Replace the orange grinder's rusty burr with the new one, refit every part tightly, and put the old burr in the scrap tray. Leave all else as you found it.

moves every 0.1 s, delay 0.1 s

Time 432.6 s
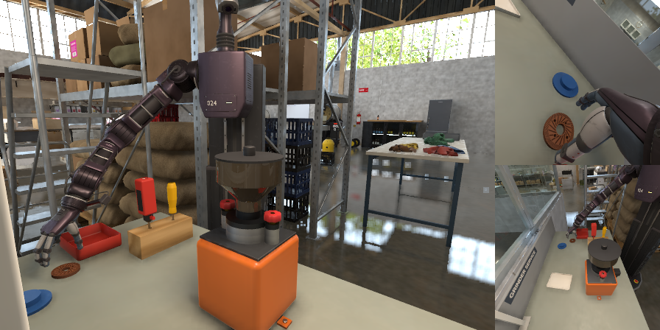C510 R383592411500600500460500408077t513495604i520584605m506584605r491534556l482533550e389519493

R502518500
R501513500
R501509500
hold
R501501500
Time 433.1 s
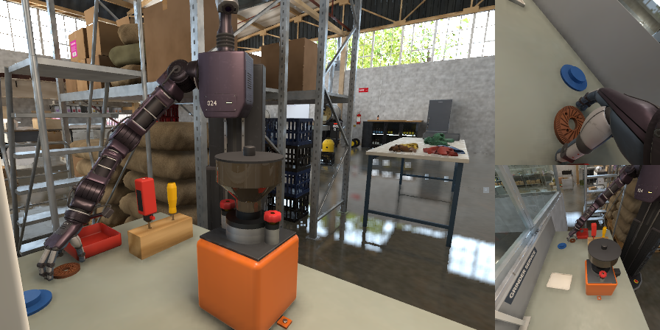C510 R383601411500600500461500408075t513495604i519583605m506583605r491534556l482533550e393523490

hold
hold
R501502501m500501501
R501503501
Rm499501501
hold
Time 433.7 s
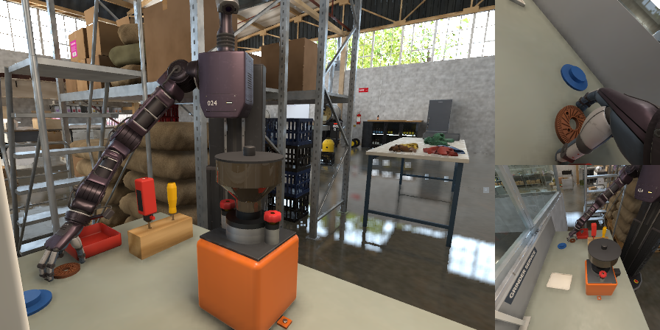C510 R383601411499600499461499408075t513495604i519583605m506583605r491534556l482533550e394523490

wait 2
R500502500t500506500i500493500m500494500
Rt500513500i500487500m500488500
R501501501i500487500m500487500
Rt500511500i500499500m500489500
Rt501504501i500498501m500502501r500500499
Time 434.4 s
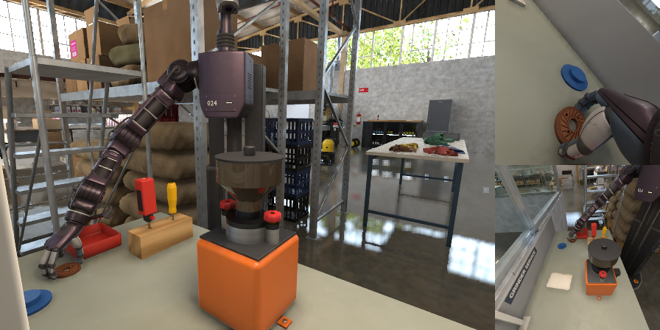C510 R383601411499600500461499408060t512502604i520574605m505575605r491534556l482533550e394523490

Rt501509501i500495501m500500501r500500497l501501498
Rt501513500i500491500m500497500
R500497500l501500498
R500492500t501514500m500495500r500500498l500500498
R501488500i499491500m500494500r500500498
R502488500r500500498l500500498
